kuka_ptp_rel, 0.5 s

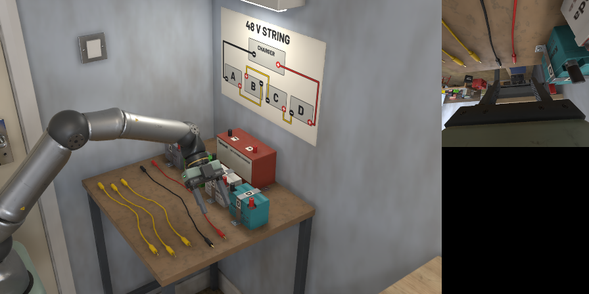R joints 20 35 23 83 -60 77 -66, 612 -204 892, -2 -70 -71, 100 -3 0, 66. Torso joints 333. Camera -4 -1161 1722, 48 73 -49, 83 -56 -1

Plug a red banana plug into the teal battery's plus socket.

PTP_REL {A1 0.08, A2 1.05, A3 -0.62, A4 0.78, A5 -0.95, A6 -1.42, A7 0.82}
GRIP(48.7)
